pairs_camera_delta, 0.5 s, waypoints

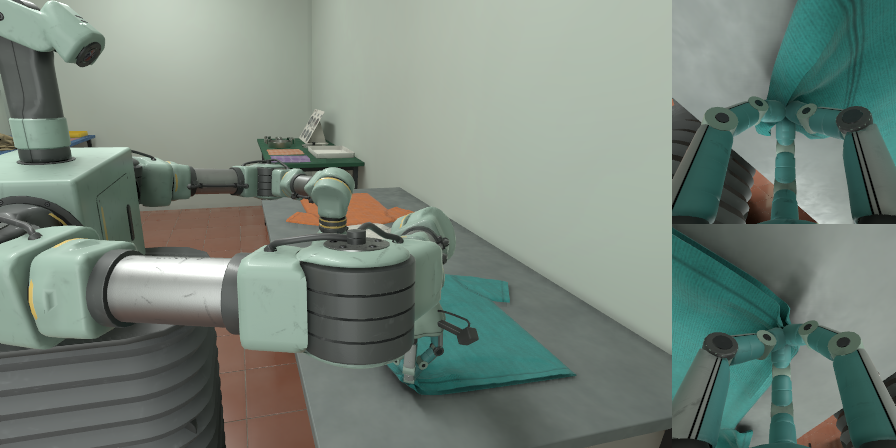R 122 244 659, -2 95 32, -97 5 -22, 0, tips 0 -5 142, 7 2 143, -8 1 143. L -11 153 911, -2 95 32, 97 -5 22, 1, tips 0 10 143, 8 -3 142, -8 -3 142. Base. Camera 473, 2 -95 -32

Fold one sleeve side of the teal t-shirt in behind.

R: position x=-50 y=+2 z=-10 rotation rx=+0.0 ry=+0.8 rz=+0.3 grip=+17 thumb thumb_x=+0 thumb_y=+15 thumb_z=-10 index index_x=-25 index_y=-12 index_z=-19 middle middle_x=+25 middle_y=-11 middle_z=-19 | L: position x=-50 y=-7 z=-13 rotation rx=-0.1 ry=+0.8 rz=-0.1 grip=+10 thumb thumb_x=+0 thumb_y=-17 thumb_z=-10 index index_x=-23 index_y=+11 index_z=-17 middle middle_x=+23 middle_y=+11 middle_z=-17 | base forward=+0 left=+0 turn_left=+0.0
